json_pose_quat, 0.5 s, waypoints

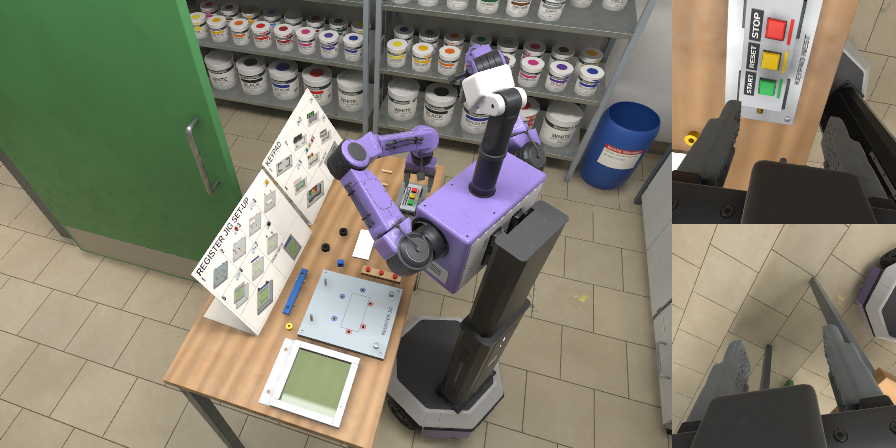R 484 -563 132, 0 0 -100, -95 31 0, 62. L 332 -106 123, 0 -1 -100, -87 -50 1, 68. Base. Camera -355 818 1321, 49 -39 -78, -67 -75 -4
{"right": {"position": [0.484, -0.563, 0.132], "rotation": [0.002, -0.586, 0.810, 0.001], "gripper": 0.062}, "left": {"position": [0.332, -0.106, 0.123], "rotation": [0.006, 0.865, -0.501, 0.001], "gripper": 0.068}, "base": [0.000, 0.000, 0.000]}

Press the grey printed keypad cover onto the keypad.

{"left": {"position": [0.318, -0.102, 0.134], "rotation": [0.005, 0.865, -0.501, -0.002]}}
